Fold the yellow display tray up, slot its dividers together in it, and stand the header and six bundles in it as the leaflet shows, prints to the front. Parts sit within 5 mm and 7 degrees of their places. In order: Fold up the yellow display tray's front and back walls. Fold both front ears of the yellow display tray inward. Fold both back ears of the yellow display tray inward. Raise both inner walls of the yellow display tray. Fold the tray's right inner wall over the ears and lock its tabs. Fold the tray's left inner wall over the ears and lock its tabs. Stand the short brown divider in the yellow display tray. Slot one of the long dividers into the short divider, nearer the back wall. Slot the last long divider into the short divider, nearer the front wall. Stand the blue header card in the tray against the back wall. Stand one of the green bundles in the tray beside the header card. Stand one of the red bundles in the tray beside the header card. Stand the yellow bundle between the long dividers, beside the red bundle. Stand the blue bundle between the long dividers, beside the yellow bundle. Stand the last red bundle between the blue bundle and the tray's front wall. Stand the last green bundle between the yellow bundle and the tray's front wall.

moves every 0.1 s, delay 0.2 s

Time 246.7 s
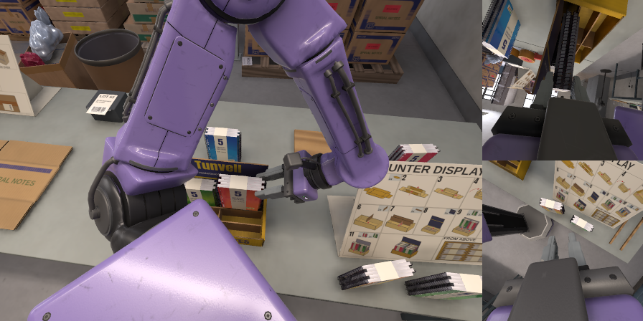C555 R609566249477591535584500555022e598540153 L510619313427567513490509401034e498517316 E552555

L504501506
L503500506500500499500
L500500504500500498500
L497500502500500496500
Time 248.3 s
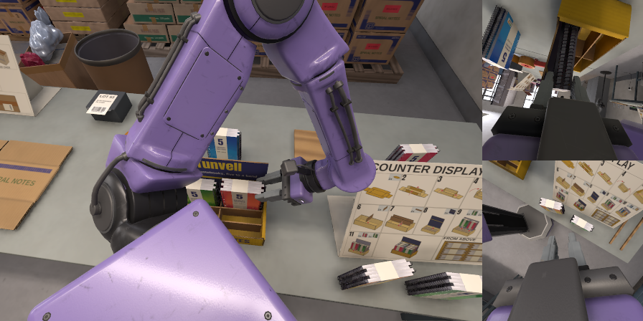C555 R609566249477591535584500555022e598540153 L511630317427567513490509401034e505524320 E552555

L500510499
hold
hold
hold
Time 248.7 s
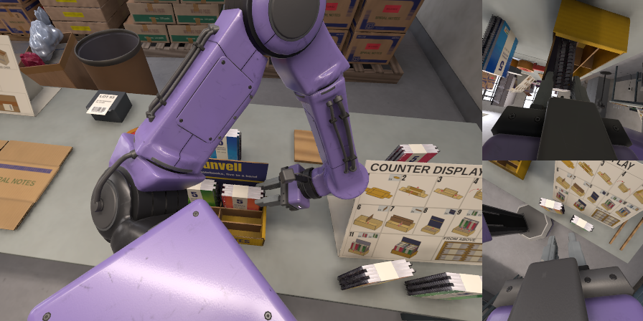C555 R609566249477591535584500555022e598540153 L511637316427567513490508401034e509529321 E552555

hold
hold
R494516507499491498538 L499500500499500500510
R487533513498482496500 L499500500500500500503
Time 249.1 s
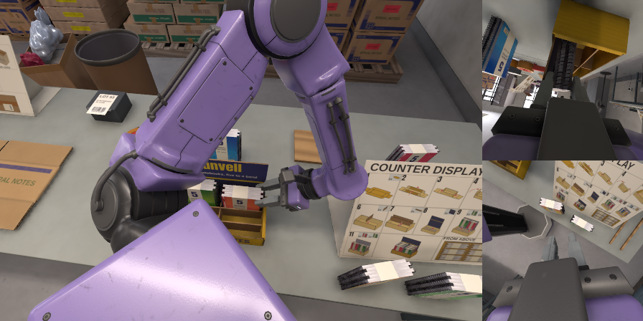C555 R609566249477591535584500555022e598540153 L511637316427567513490509401034e509529321 E552555

R481551521497473494500
R478559524497468494500
R476563526497466495500
R475564526497465496500e519507539 L501499500
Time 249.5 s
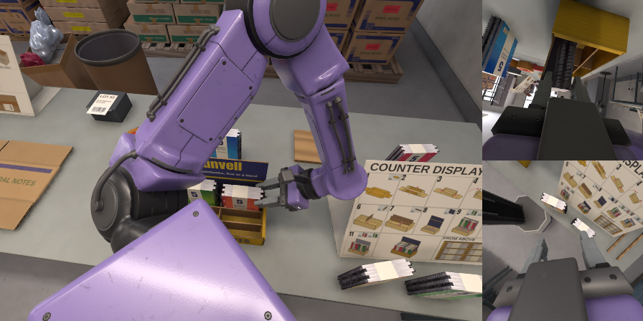C555 R605577253475593528571498571060e600540156 L511637317427567513490509401037e509529322 E552555

R475564526498465497500 L505495499
R475564526499464498500 L510491498
R476563526499464500500 L516485497
R476563526499464501500 L521482497
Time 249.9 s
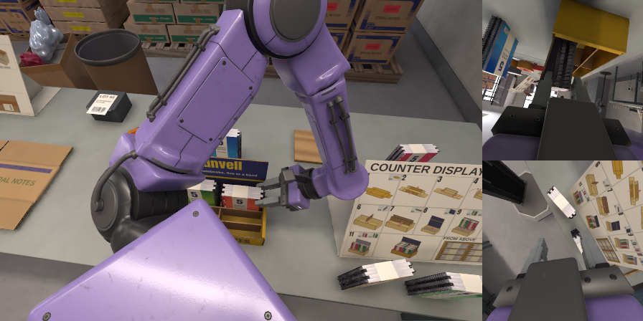C555 R597598262470595513537499593060e606542169 L512637316427567513490509401037e509529321 E552555

R477559524499467502500 L526480500499500496500
R479553522500471502500e509526547 L528481506498500490500e484489504
R486536515501480501500 L528485514497499481500
L525491522496499474500
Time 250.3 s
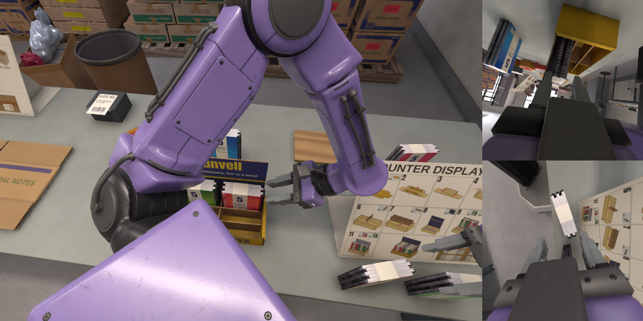C555 R590616269467594500502501600060e610547187 L518632316427567513490509401037e509527319 E552555

L523494527495498469500
L522496528495498468500
R500500500500500500500 L524495529495498467500e439500531
R500500500 L525495529495499467500e439506531
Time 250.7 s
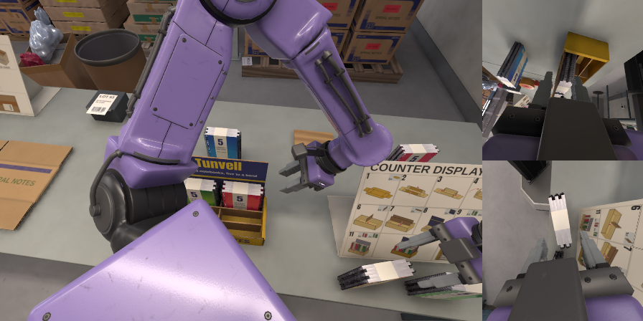C555 R586625273466594495485500599060e612552195 L527628323451587508494506400037e497522325 E552555

L524495529495499468500e439512529
L522495526495499471500
L515496518497499479500
hold
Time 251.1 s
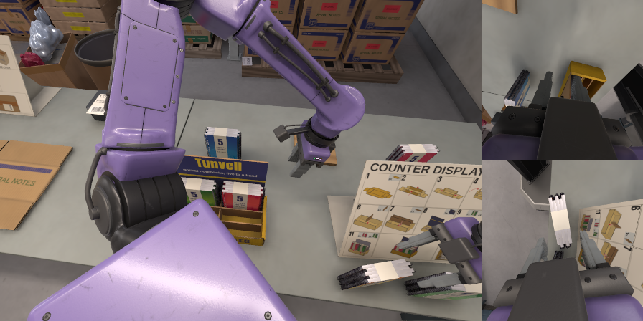C555 R586625273466594495485500599060e612552195 L535626333486599502497502400037e476523335 E552555

hold
L502499500500500499500
hold
hold
